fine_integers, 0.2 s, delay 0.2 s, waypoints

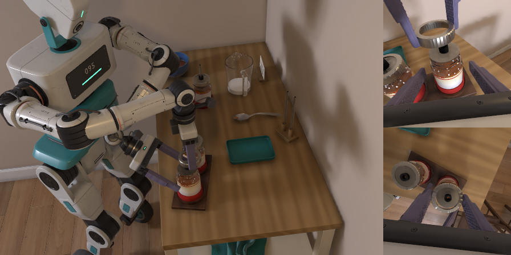R 531 -44 187, 1 0 -100, 65 -76 0, 71. L 501 -60 102, 85 16 -50, 18 -98 0, 104. Base. Camera 1051 -820 1163, -40 62 -67, 87 48 -8
53120,-4419,18684,-29460,-10864,-143,7124,50147,-6035,10216,-26307,-2437,-15245,10429,0,0,0

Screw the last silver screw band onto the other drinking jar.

53132,-4415,18720,-29461,-10862,-150,6146,53034,-5496,8568,-26329,-2420,-15272,10429,3,-1,-4
